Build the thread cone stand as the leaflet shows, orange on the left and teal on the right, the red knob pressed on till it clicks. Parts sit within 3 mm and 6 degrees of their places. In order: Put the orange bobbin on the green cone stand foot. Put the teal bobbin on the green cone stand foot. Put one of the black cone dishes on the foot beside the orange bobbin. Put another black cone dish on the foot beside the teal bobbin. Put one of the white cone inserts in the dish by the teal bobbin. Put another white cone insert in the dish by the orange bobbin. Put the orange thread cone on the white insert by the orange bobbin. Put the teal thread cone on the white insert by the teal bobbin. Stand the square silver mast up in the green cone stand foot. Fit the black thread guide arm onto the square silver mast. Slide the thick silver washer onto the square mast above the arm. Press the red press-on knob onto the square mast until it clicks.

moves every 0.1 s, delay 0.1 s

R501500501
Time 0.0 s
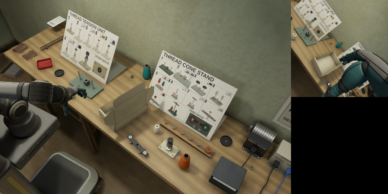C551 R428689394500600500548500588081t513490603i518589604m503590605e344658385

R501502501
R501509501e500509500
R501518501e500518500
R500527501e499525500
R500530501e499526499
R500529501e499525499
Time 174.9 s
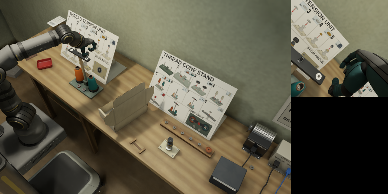C551 R428707485501600502563498578017t513519591i514560592m505536563e349671419

B502447500
B503443500
B504438500
B504434499
B503430499
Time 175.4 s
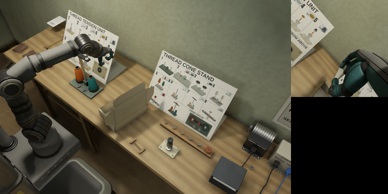C551 R452707469501600502563498578018t513518591i514561592m505537563e371671403

B503428500
B504426500
B504424500
B504423500
B504423500
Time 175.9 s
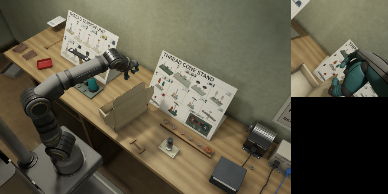C551 R483707447501600502563498578018t513518591i514561592m505537563e402671381

B505423500
B504424500
B504425500
B504427499
B504430499
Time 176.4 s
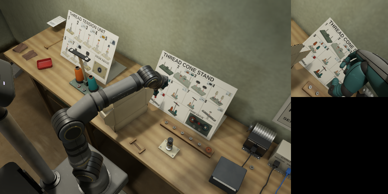C551 R515707424501600502563498578018t513518591i514561592m505537563e434671359

B503434500
B503438500
B503442500
B503446500
B503451500
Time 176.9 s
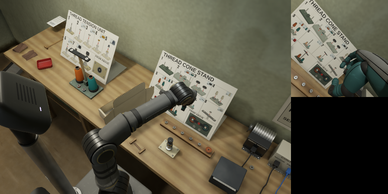C551 R542707405501600502563498578018t513518591i514561592m505537563e461671339

B502457500
B502464500
B501470500
B501476500
B501483500
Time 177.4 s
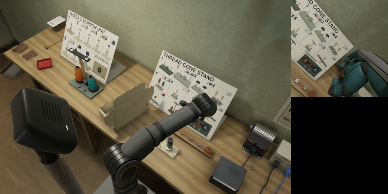C551 R558707394501600502563498578018t513518591i514561592m505537563e479671327

B501490500
hold
hold
hold
hold
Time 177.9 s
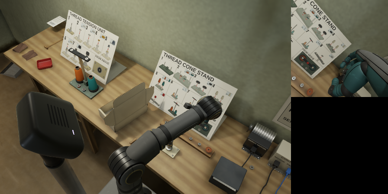C551 R561707392501600502563498578018t513518591i514561592m505537563e483671324

hold
R508505497
R516512494500501501500
R528521489501502501500
R536527485501502502500
R543532482502503501500
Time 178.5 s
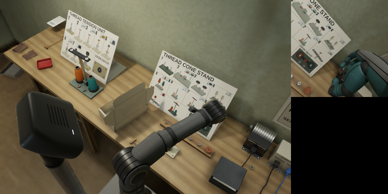C551 R567712390500600502564498577018t513518591i514561592m505537563e486670324

R548536480502503501500
R550538480502503501500
R550538479501503502500
R550538479501503502500
R550538479502503501500
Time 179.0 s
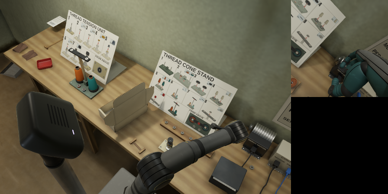C551 R588728381497600504567498574018t513518591i514561592m505537563e503672321

R550538480502503501500
R549538480502503501500
R549538480502504501500
R548538480502504501500
R542541483502505502500
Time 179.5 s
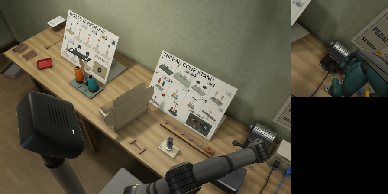C551 R610745372495600508571498571018t513518591i514561592m505537563e524681317

R533543488503506503500
R521546494504507504500
R510545499505509505500
R502539502504508505500
R497530504503507504500
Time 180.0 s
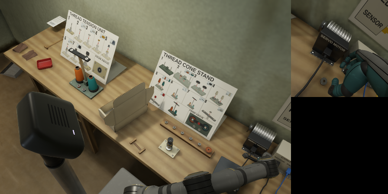C551 R621764369489598514578500563018t513518591i514561592m505537563e538693316

R496518504502504502500
hold
hold
hold
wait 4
R500499501
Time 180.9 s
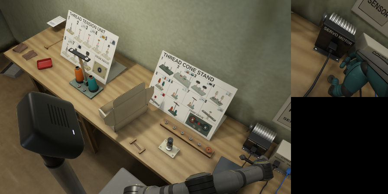C551 R620771370488598516581500559018t513518591i514561592m505537563e540695316

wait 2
R500504500
R499508499
R499513499501501500500
R500515500
R500516500
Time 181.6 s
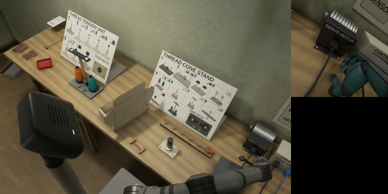C551 R620773370488598517581500559018t513518591i514561592m505537563e540696316

R500514500
R500510500
R500507500
hold
hold
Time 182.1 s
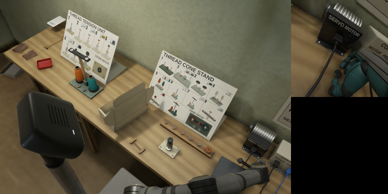C551 R620779370488598517581500558018t513518591i514561592m505537563e542698315

hold
Rt500499500
Rt500503500i500497500
R500501500499500500500t501505500i501495500
R501501499499499500500i501495500
Ri501495500
R500501500i500495500
Rt500501500i500495500
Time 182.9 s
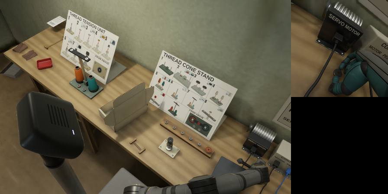C551 R620779369488598516581500559011t515523591i515556592m505537563e542698316

Rt500502500i500495500
Rt500499499i500499499m500500499
Rt500503499i501496498m500500498
Rt500507497i501493496m500500497
Rt501508497m500500497
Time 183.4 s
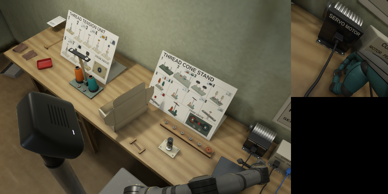C551 R620779369488598516581500559008t514523590i515552591m505537562e542698316

R501499500t501509497i502491497m500500497
R501497501i502491496m500500497
R501493501t501507497i501492496
R500490501t501505498i500495498m500500497
R500486500t500504498i500496498
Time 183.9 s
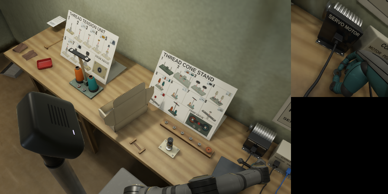C551 R620778369488598516581500559007t514524591i515551592m505537557e542698316

R501482500m500500498
R503475499m500501498
R505466498
R506456495
R505448492
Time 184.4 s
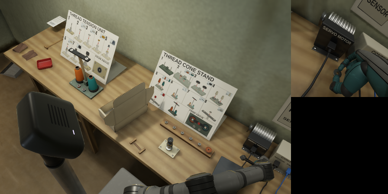C551 R621769369488598516581500559007t514524591i515551592m505537554e540695316

R501445488
R496444483500499500500
R489445478
R484446474t501505498i501495498
R481448472500500501500t501506497i501494497m500500499
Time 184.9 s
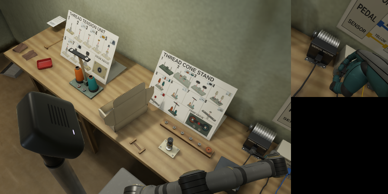C551 R621745363488598516580500560007t514524591i515551592m505538554e533688315

R480449471t501507497i501493497
R480449471t501508496i502492496
R480449471t501509496
R481451472i502491495
R482455474
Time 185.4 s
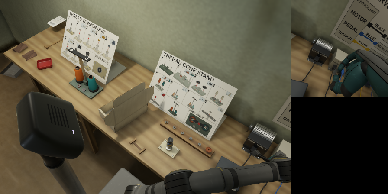C551 R612722350488598516580500560007t515525591i516551592m505538553e521679312

R486464479
R490473485
R494485492
Rt501506497i500494497
Rt501504498i500496498
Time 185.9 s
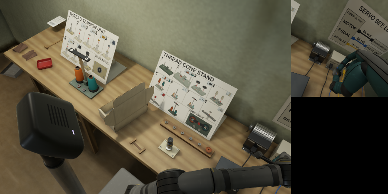C551 R606707341488598516580500560007t515524591i516551592m505538553e516676311

R501500500
hold
hold
hold
hold
B500501500
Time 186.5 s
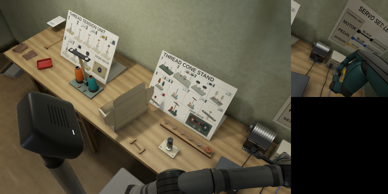C551 R606707341487598516580500560007t515524591i515551592m505538553e516677311

B500504500
B500509500
B500514500
B500520500
B500525500
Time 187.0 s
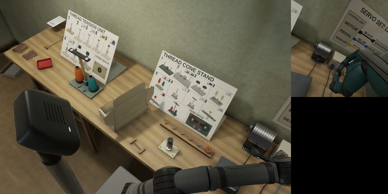C551 R603707344487598516580500560007t515524591i515551592m505538553e514677313

B500529500
B500533499
B500538499
B500543500
B500548500
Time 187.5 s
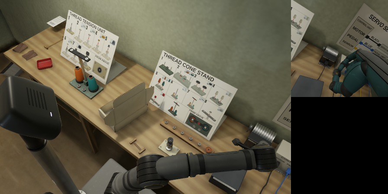C551 R590707354487598516580500560007t515524591i515551592m505538553e501677323

B500552499
B501555499
B501558500
B500562500
B500565499
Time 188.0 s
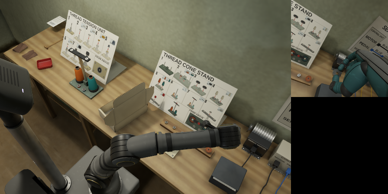C551 R568707371487598516580501559007t515524591i515551592m505538553e480677340

B500568499
B500570499
B500573499
B500575499
B500576499
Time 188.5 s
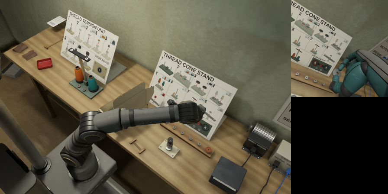C551 R540707393487598516581500559007t515524591i515551592m505538553e453677361

B500577500
B500579500
B501580499
B501580499
B500579499
